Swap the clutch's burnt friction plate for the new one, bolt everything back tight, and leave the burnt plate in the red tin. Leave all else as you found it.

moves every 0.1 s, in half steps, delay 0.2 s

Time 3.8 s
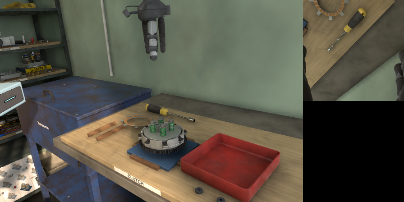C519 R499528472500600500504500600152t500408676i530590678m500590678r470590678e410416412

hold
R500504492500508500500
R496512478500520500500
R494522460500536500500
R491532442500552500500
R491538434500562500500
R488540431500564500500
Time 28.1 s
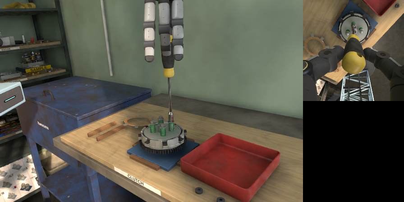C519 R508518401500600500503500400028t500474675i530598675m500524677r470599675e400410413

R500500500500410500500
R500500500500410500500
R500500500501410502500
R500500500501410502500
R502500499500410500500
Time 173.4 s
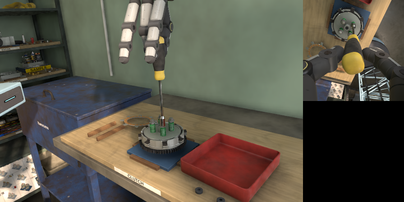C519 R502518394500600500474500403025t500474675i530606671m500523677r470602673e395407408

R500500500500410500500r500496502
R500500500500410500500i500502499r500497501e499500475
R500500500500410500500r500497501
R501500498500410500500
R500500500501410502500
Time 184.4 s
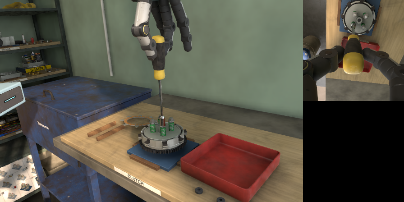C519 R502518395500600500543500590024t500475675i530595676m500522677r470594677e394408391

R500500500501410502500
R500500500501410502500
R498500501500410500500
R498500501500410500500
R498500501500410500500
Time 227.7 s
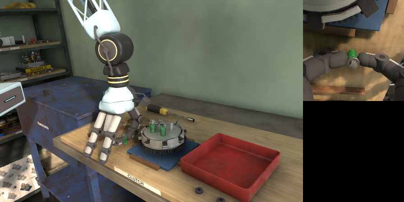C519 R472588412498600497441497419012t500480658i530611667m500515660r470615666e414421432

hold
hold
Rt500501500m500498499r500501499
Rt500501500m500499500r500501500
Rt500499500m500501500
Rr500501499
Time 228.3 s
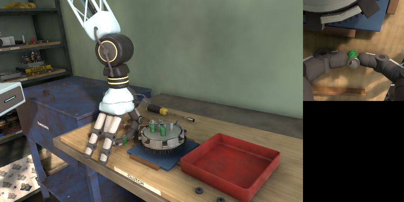C519 R472588412498600497441497419013t500480658i530611667m500516660r470614666e414422432

Rt500498500m500501500r500500501
Rt500498500m500502500r500501500
Rt500494500i500501499m500506500
Rt500495500i500507495m500507500r500505496
Rt500497500i500510493m500505500r500508494
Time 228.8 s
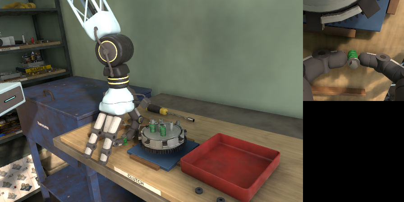C519 R472588412498600497441497419017t500478658i530611667m500518660r470614666e414422432

Ri500510492r500508493
Ri500506495
Ri500503497r500504496
Ri500503497r500505496
hold
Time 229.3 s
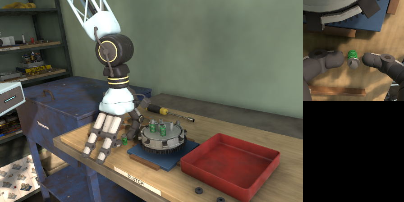C519 R472588412498600497441497419026t500474658i530620661m500524660r470620661e414422432

hold
R499492498i500503497
R499482498i500503497
R500472500i500506494
R500464500
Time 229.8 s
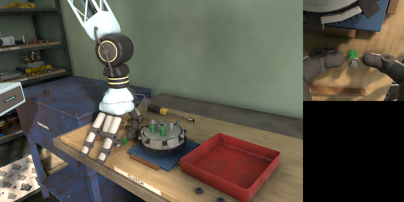C519 R472587412498600497441497419026t500474658i530618663m500524660r470625657e413421432

R500454500
R502446499500498500500e462474490
R515440494500488500500
R530440483501474502500
R552444472502454501500
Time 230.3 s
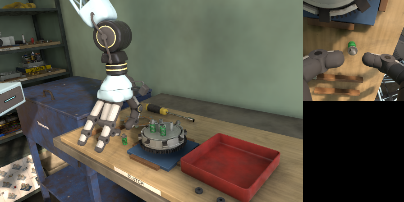C519 R472576412499600497442497418026t500474658i530619662m500524660r470625657e404415431

R566450464502440499500
R574456460504436499500
R572464462504438499500
R559478468502450499500
R543488477502464499500
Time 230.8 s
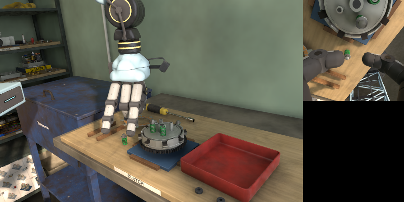C519 R488562404500600499485499401026t500474658i530619662m500524660r470625657e406414420

R522496489502480499500
hold
hold
hold
hold
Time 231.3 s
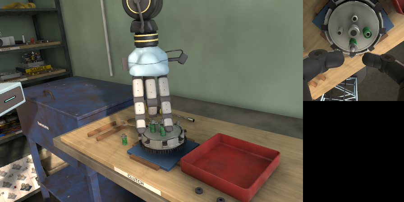C519 R495560400500600500508500400026t500474658i530619662m500524660r470625657e409416417

R500518500
R500536500
R500544500
R500540500
R498534501
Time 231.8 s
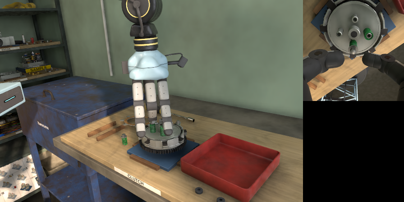C519 R495565400500600500507500400026t500474658i530619662m500524660r470625657e413418417

R500528500
R499520498
R499514498
R500508500
hold
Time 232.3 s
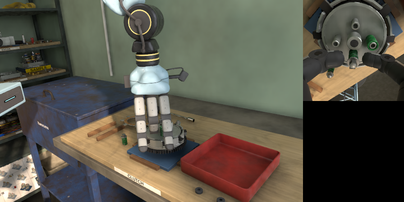C519 R495572400500600500507500400026t500474658i530619662m500524660r470625657e417421417

hold
Rt500504500m500496500
Rt500505500m500494500
Rt500505500
Rt500504500m500494500
Rt500503500m500494500
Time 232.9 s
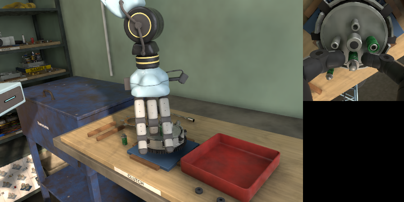C519 R495573400500600500507500400019t500477658i530619662m500520661r470625657e417421417

Rt500503500
Rt500499499m500498498r500499501
Rt500500499i500503497m500497498r500496504
Ri500501499r500494505
Rt500502499i500499500m500496498r500494505
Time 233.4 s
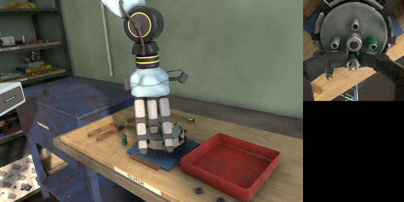C519 R495573400500600500507500400013t500479658i530619662m500516660r470624657e417421417

Rr500496503
Ri500501499
Rr500502498
R500496500r500503498
R500490500
R498482501
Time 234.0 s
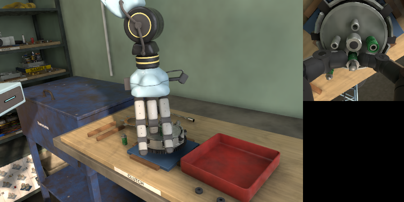C519 R495573400500600500507500400013t500479658i530613667m500515660r470613667e417421417

R498474501
R500466500
R500458500
R508456506498490501500
R523464516498470501500
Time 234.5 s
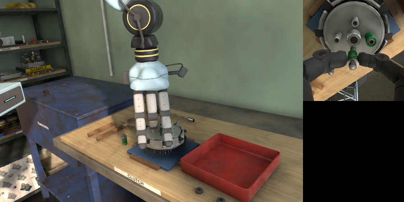C519 R495567400500600500507500400013t500479658i530613667m500515660r470616665e412418417

R541482527498450501500
R556502536498434501500
R562518540498424501500
R565526543500422500500
R565532543499422498500
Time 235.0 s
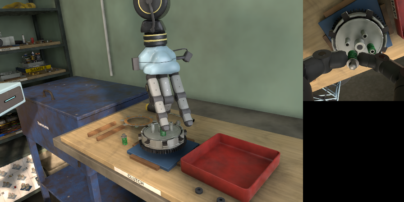C519 R504562406500600499545499411012t500479658i530613667m500515660r470616665e416421417

R562538542499422498500
R562544542499422498500
R564548542501422498500
R564552542501422498500
R562558540501424498500
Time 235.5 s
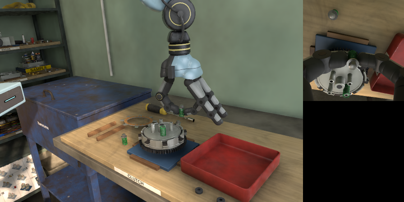C519 R521571418501600498593498462012t500479658i530613667m500515660r470616665e430432413

R549558533501438498500
R531554522501460498500
R515540510501480496500
R506526505
R500512500
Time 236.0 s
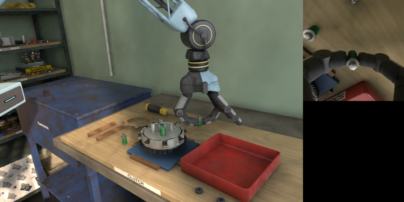C519 R533585426502600500599498514012t500479658i530613667m500515660r470616665e442446411

R500506500
R500504500
hold
hold
Ri500503498m500497499
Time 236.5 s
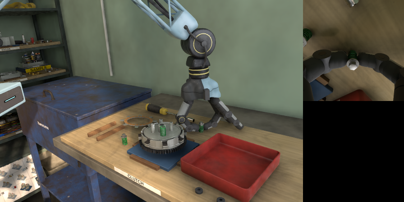C519 R534588426504600500599496516012t500479657i530613667m500515660r470616665e443446411

Rt500501500i500501499m500499500
Rt500499500i500501500m500501500r500501500
hold
Rt500498500i500499501m500501500
Ri500499501m500501500
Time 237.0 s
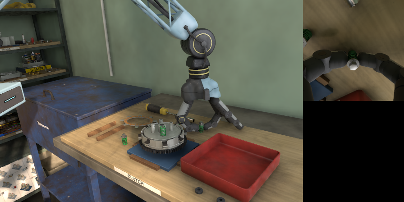C519 R534588426504600500599496515014t500479657i530614666m500516660r470616665e443446411

Rt500496500m500503500r500499501
Rt500495500i500504497m500507500r500503498
Rt500497500i500508494r500505496
Ri500510492r500506494
Ri500508493r500505496
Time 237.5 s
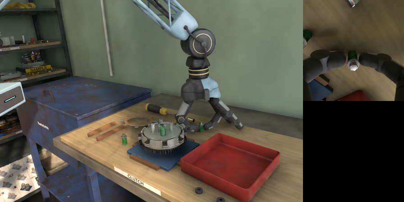C519 R534588426504600500599496515023t500475657i530614666m500521660r470618663e443446411

hold
Ri500504496
Ri500505496r500505496
hold
hold
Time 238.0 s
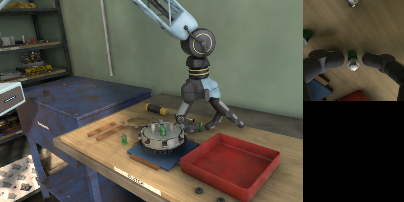C519 R534588426504600500599496515026t500474657i530620661m500524661r470622660e443446411

R499492498
R499484498
R500472500
R500464500
R500454500
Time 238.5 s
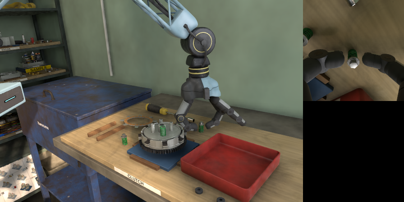C519 R534586426504600500599496515026t500474657i530625657m500524661r470625657e441445410

R497446497
R485440486501502502500
R468440468
R447446447499504502500
R432454432499506502500
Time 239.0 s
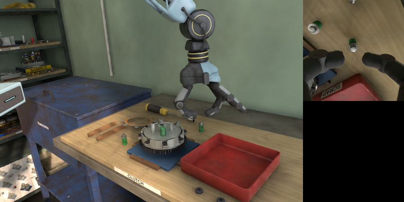C519 R532573424504600501599496515026t500474657i530625657m500524661r470625657e434436408

R426464426499506504500
R425470424501506504500
R425478424501506504500
R426482426499504504500
R439486441499504504500
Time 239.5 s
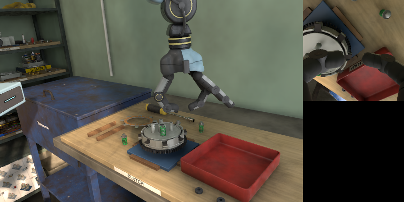C519 R514563406502600500599498510026t500474657i530625657m500524661r470625657e419423400

R456490457
R477496478499502502500
hold
hold
hold
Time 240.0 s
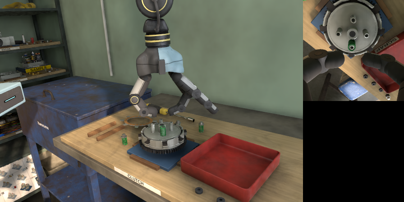C519 R502560395501600500600499507026t500474657i530625657m500524661r470625657e413418397

R499500498
hold
hold
R499516498
R499532496
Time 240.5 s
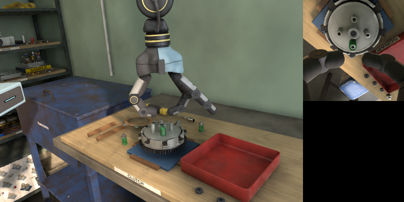C519 R502560395500600500600500507026t500474657i530625657m500524661r470625657e413418397

R499542498
R500540500
R500534500
R500526500
R500520500
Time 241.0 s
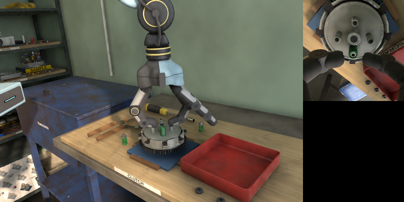C519 R502570394500600500600500507026t500474657i530625657m500524661r470625657e418422397

R498516501
hold
hold
Rt500502501m500498500
Rt500505501m500494500
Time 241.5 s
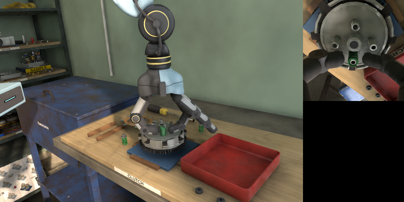C519 R502573394500600500600500507026t500474657i530625657m500524661r470625657e419423396

Rt500505500
Rt500504500m500494500
Rt500503500m500494500
Rt500503500m500495500
Rt500499499m500499499
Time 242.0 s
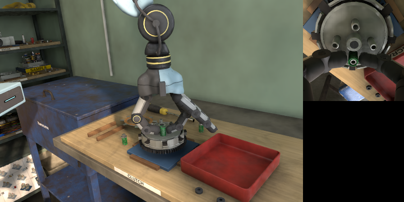C519 R502573394500600500600500507014t500479658i530625657m500516661r470625657e419423396

Rt500500499i500497503m500497498r500497503
Ri500495505r500494505
Rt500502499i500494505m500496498r500494505
Ri500495504r500495504
Ri500496503r500494504
Ri500495504r500494504
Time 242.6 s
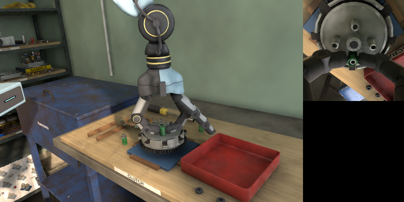C519 R502573394500600500600500507013t500479658i530619662m500515660r470619662e419423396

Ri500495504r500494504
R500494500i500496503r500496503
R500486500i500498501
R500476500
R500470500i500499501
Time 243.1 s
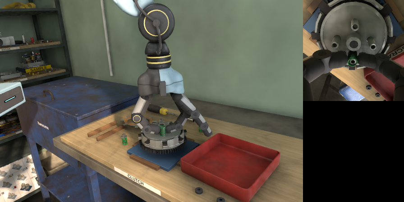C519 R502572394500600500600500507013t500479658i530613667m500515660r470611667e419422397

R500462500i500498501
R502456501
R520460513
R543476525500498500500
R566500541502496499500
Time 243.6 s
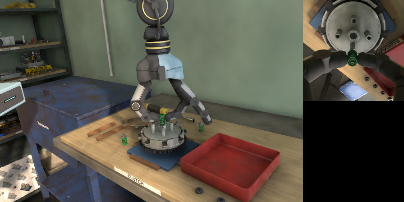C519 R504562395501600500600500507013t500479658i530610668m500515660r470611668e415419397

R581518549501494498500
R586530552499494498500
R587536554499494496500
R580546552501494496500
R575556549
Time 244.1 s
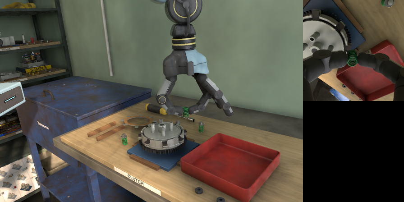C519 R524566407501600500599499512013t500479658i530610668m500515660r470611668e428430402

R566566541501496498500
R556572536501496496500
R535564521
R515552510
R503534503
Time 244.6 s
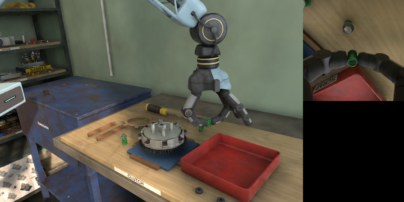C519 R539582417502600500599497515013t500479658i530610668m500515660r470611668e443447406

R500520500
R499510498
hold
hold
R500500500
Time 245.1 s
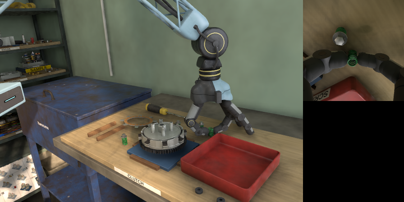C519 R540588418503600501599496515012t500479658i530610668m500515660r470611668e445450406

hold
hold
Rt500501500m500498499
Rt500500501m500499500
Rt500499500m500501500
hold
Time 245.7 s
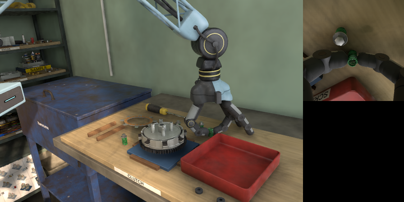C519 R540588418504600501599496515013t500479658i530610668m500515660r470611668e445450406

Rt500498500m500501500
Rm500502500
Rt500494500i500501499m500506500r500501499
Rt500495500i500507495m500507500r500507495
Rt500497500i500511492r500510492
Ri500510493r500511492
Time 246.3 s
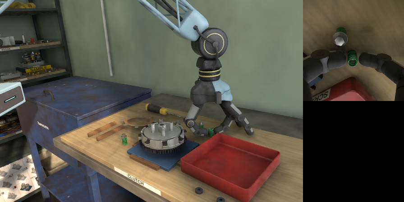C519 R540588418504600501599496515023t500474658i530612666m500521660r470612667e445450406

Ri500507494r500508494
Ri500504496
Rr500501499
Ri500502498r500501499
hold
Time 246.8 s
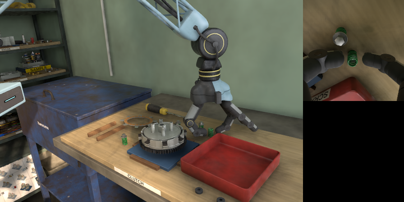C519 R540588418504600501599496515027t500474658i530623658m500524661r470624658e445450406

Rr500502498
Ri500501500
R500496500
R500488500r500503497
R500478500
R500470500
R498460501t500499500m500502499
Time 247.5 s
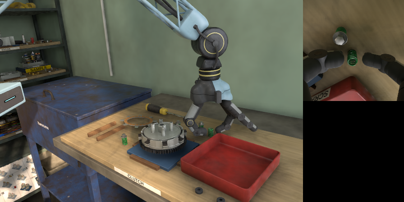C519 R540586418504600501599496515027t500474658i530625657m500524661r470622659e444449406

R498452501
R493446498500490500500
R483448492501470502500t500499500m500501500
R471458486499450502500
R461472480499434502500
